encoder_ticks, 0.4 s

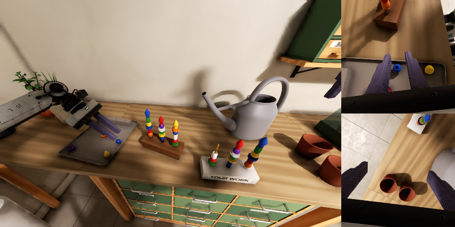R joints 155 55 -126 85 -58 114 -85, 392 -387 327, 0 0 -100, 94 34 0, 128. L joints 72 64 -66 80 -63 85 -71, 500 298 75, 3 -62 -78, -100 -7 1, 30. Torso joints 311. Base. Head 6 35. Camera 158 9 447, 81 9 -57, 10 -99 0
3814,2674,618,3012,1388,3345,1085,128,2866,2777,1303,2964,1336,3011,1235,30,311,0,0,2048,2116,2446

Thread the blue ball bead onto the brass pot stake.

3814,2673,618,3011,1389,3345,1085,128,2878,2757,1295,2911,1333,3040,1183,30,311,0,0,2048,2116,2446
